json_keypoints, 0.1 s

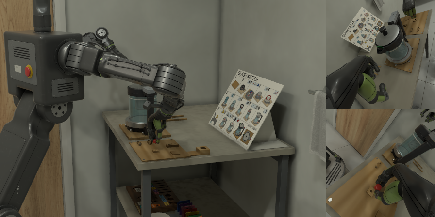R 373 -217 50, -1 1 -100, 24 97 1, 13, tips 15 32 124, 23 60 125, 7 59 125, -10 40 58, -21 40 53. L 555 248 221, -1 2 -100, -37 93 2, 20, tips 17 -23 106, 17 -72 107, 6 -44 74, -10 -40 66, -21 -39 60. Base. Camera -841 -1546 623, 67 71 -24, 73 -69 0
{"right": {"points": [373.7, -219.0, 169.5, 368.6, -233.6, 49.3, 376.4, -201.3, 49.7], "thumb": [15.0, 31.6, 123.7], "index": [23.3, 60.4, 125.4], "middle": [6.5, 59.4, 125.1], "ring": [-9.6, 40.4, 58.2], "little": [-21.3, 40.0, 52.8]}, "left": {"points": [556.5, 245.9, 341.0, 547.7, 266.7, 221.4, 562.7, 229.3, 220.6], "thumb": [16.9, -22.5, 106.0], "index": [16.9, -72.0, 107.4], "middle": [6.1, -43.7, 74.1], "ring": [-9.7, -40.1, 65.9], "little": [-21.0, -38.7, 59.8]}, "base": [0.0, 0.0, 0.000]}

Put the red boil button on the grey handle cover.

{"right": {"points": [385.1, -203.1, 206.4, 380.8, -210.8, 86.4, 387.1, -191.9, 86.6], "thumb": [16.0, 37.6, 122.2], "index": [22.8, 56.3, 123.5], "middle": [6.5, 57.0, 123.9], "ring": [-10.1, 41.7, 57.1], "little": [-21.3, 40.8, 51.8]}, "left": {"points": [556.7, 246.3, 340.4, 547.9, 267.0, 220.8, 562.9, 229.5, 220.0], "thumb": [17.0, -22.5, 106.0], "index": [17.3, -72.3, 108.0], "middle": [6.1, -43.7, 74.2], "ring": [-9.7, -40.1, 65.8], "little": [-20.7, -38.6, 59.8]}}
